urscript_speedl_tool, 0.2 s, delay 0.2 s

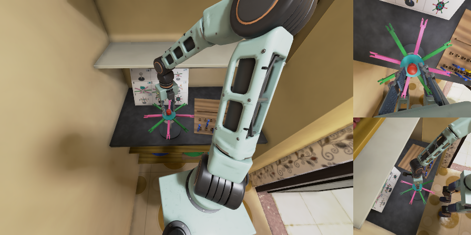R -48 534 460, 0 100 0, 86 0 50, 42. Camera 753, 0 80 60, 100 0 0

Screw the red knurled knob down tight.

speedl(in_tool([-0.001, -0.003, 0.000, 0.00, 0.00, -0.02]), a=5)
rq_move(206)
